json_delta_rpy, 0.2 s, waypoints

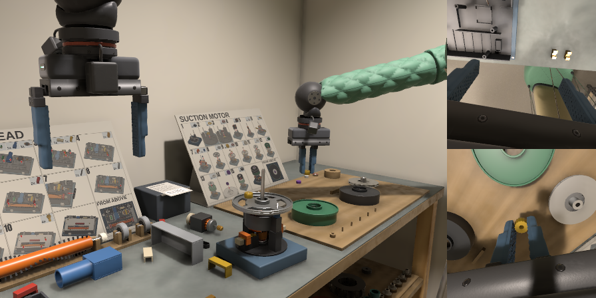R 682 -292 941, 0 0 -100, 51 86 0, 17. L 456 407 1107, 0 0 -100, 0 -100 0, 110. Base. Camera -29 580 1204, 77 -61 -18, -62 -79 1

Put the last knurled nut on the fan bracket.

{"right": {"position": {"x": -25.6, "y": 42.8, "z": 10.5}, "rotation": {"roll": -0.1, "pitch": 0.0, "yaw": 11.7}, "grip": 0.00}, "left": {"position": {"x": 0.0, "y": -0.1, "z": 0.1}}}
